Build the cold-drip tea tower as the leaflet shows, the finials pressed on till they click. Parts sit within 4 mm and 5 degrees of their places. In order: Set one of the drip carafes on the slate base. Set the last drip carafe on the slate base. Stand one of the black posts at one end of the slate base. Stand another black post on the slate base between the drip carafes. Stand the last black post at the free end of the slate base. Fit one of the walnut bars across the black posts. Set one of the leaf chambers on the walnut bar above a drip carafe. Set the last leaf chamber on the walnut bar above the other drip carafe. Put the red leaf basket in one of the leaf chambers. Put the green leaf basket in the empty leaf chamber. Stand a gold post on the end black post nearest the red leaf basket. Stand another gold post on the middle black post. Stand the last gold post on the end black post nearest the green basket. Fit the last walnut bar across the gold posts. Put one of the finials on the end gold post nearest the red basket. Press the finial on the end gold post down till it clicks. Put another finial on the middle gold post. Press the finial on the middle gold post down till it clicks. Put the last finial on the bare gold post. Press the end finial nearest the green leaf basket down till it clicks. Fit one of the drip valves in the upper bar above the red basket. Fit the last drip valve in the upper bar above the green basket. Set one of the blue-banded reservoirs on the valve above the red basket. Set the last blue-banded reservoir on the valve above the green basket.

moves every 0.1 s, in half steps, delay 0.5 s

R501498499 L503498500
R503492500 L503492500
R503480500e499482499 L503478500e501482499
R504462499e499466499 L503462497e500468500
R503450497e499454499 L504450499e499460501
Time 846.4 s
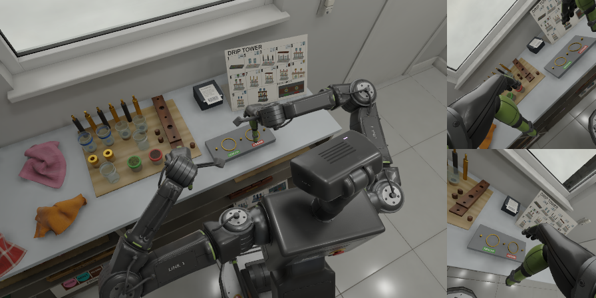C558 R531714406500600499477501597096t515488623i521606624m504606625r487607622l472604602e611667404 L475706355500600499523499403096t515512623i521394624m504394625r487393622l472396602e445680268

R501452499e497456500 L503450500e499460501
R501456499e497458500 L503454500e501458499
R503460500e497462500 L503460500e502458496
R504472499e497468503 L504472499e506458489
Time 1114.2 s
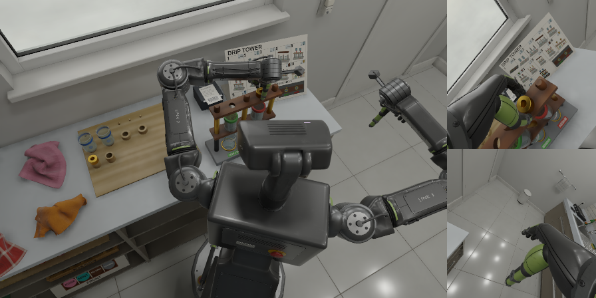C558 R650699405499600499593502537096t515488623i521606624m504606625r487607622l472604602e661663328 L540699439499600499511499401064t515494625i524415626m507416625r490458558l478459553e466652404

L377502469500476500500r500500502
L371512469499476501500r500500502l500500501e401518458
L368516469499476501500r500501501e404522449
L370518468499476501500r500501501e405532444
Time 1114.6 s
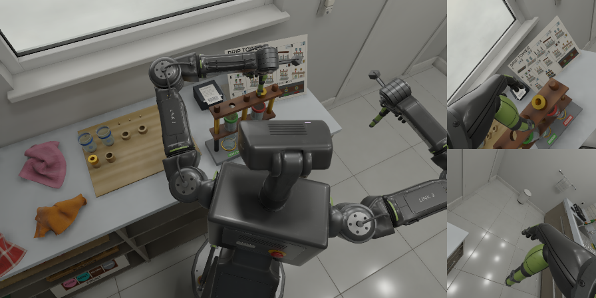C558 R650699405498600499593502537096t515488623i521606624m504606625r487607622l472604602e661663328 L532689437499600500516500401077t515499625i524407625m507407625r490459563l479461557e462648401

L373522468499476501500e411538438
L375530468499476501500
L377540469499476501500
L380550470499478501500
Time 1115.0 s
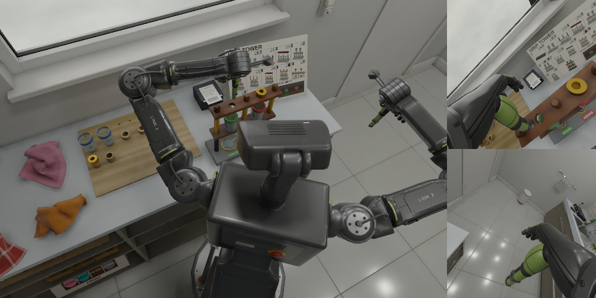C558 R650699405499600499593502537096t515488623i521606624m504606625r487607622l472604602e661663328 L503690431499600499534500406076t515499624i524407625m507407625r490459566l479461559e436651390

L382556470500478503500
L384558471500478503500
L384558471499478501500
L385556470499478501500
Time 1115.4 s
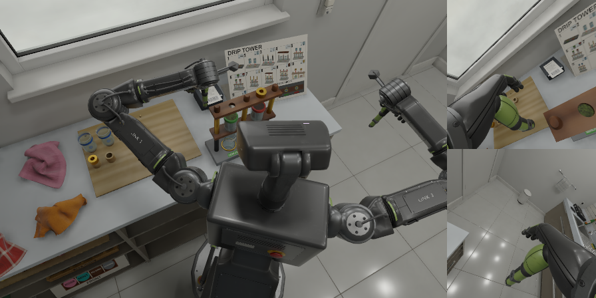C558 R650699405499600499593502537096t515488623i521606624m504606625r487607622l472604602e661663328 L479696425500600499548499413076t515499624i524407625m507407625r490460566l479461559e422658380

L385556470500478503500
L385558470500478503500e484550400
L387556471501478501500e493544406
L387556471501478501500e499538414
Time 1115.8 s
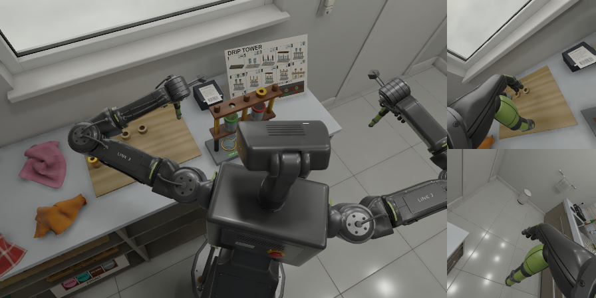C558 R649699405499600499593502537096t515488623i521606624m504606625r487607622l472604602e661663328 L454708419500600498562499422076t515499624i524407625m507407625r490460566l479461559e407673361

L385558470500478503500e504530425
L385556470500478500500e507522434
L385556470500478500500e508514447
L387556471500478503500e507512458
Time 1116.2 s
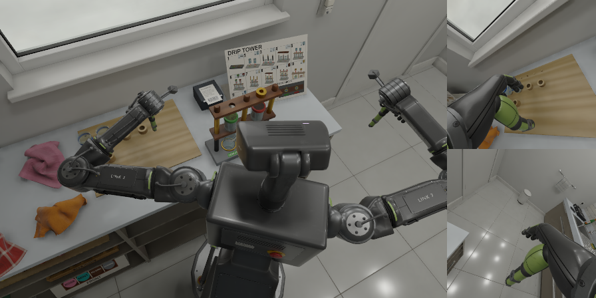C558 R649699405499600499593502537096t515488623i521606624m504606625r487607622l472604602e661663328 L429721413500600497574499433076t515499624i524407625m507407625r490460566l479461559e401684339

L385556473500478503500e505508471
L389556474501478501500e504504483
L395552474501480501500e503508492
L412542478501484501500
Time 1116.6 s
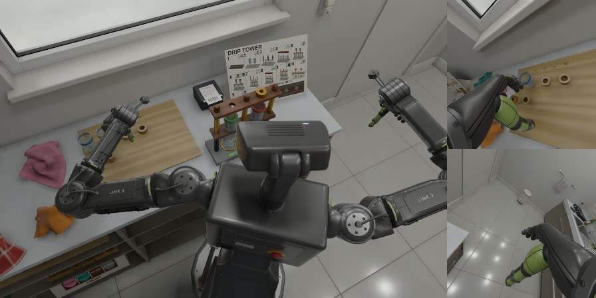C558 R649699405499600499593502537096t515488623i521606624m504606625r487607622l472604602e661663328 L404734407500600497584498446076t515499624i524407625m507407625r490460566l479461559e402691323

L431532484501486501500
L463516493
hold
hold
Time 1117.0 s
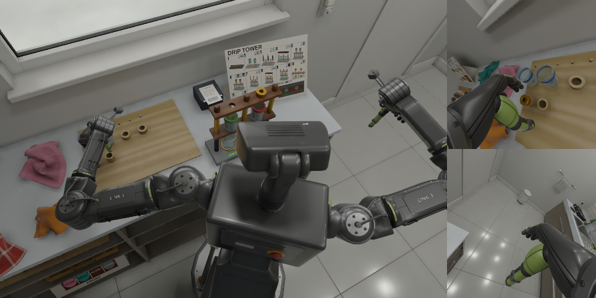C558 R649699405499600499593502537096t515488623i521606624m504606625r487607622l472604602e661663328 L377748401500600496592498461076t515499624i524407625m507407625r490460566l479461559e403693316

L503496500
L501500499t500496500i500505500m500505500
L503518500503500503500
L504536499506498503500t500496500m500505500
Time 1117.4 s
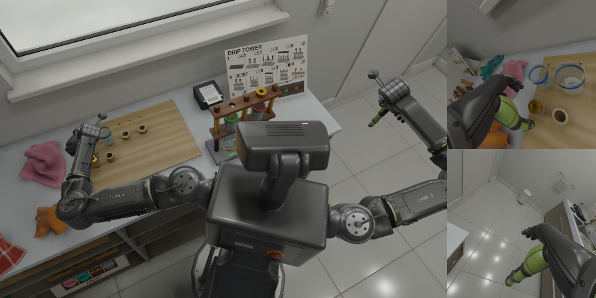C558 R649699405499600499593501537096t515488623i521606624m504606625r487607622l472604602e661663328 L367753399500600496594499467076t515499624i524407625m507407625r490460566l479461559e403693316

L506546500t500496500i500505500m500505500
L504548499t500496500m500505500e501512507
L503540500t500496500i500505500m500505500
L501528499t500496500i500505500m500505500
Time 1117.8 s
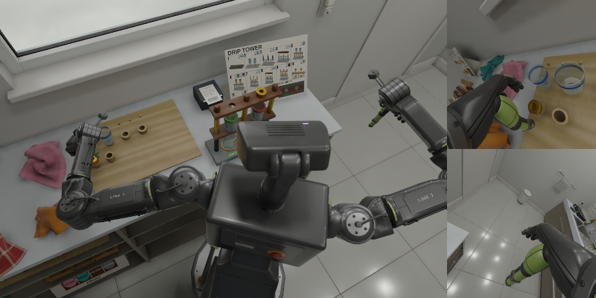C558 R649699405499600499593501537096t515488623i521606624m504606625r487607622l472604602e661663328 L367755399499600497594500467070t515496624i524411625m507411625r490460566l479461559e403693316

L500516497t500496500i500505500m500505500
L501508499t500496500i500505500m500505500
Lt500496500i500505500m500505500
L501498499t500496500i500505500m500505500
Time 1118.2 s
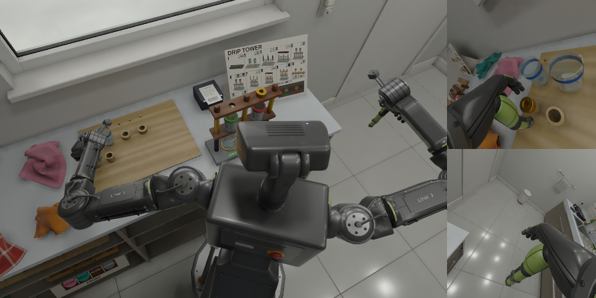C558 R649699405499600499593501537096t515488623i521606624m504606625r487607622l472604602e661663328 L368764399499600499594501467062t515492624i524416625m507416625r490460566l479461559e403695317

Lt500496500i500505500m500505500
Lt500496500i500505500m500505500
Lt500496500i500505500m500505500
Lt500495500i500505500m500505500
